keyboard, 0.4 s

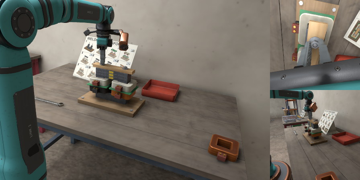R -143 294 1039, 0 100 1, -3 -1 100, 18. Camera 520, 3 39 92, 100 -8 0

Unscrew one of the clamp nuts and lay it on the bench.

> q48 x5
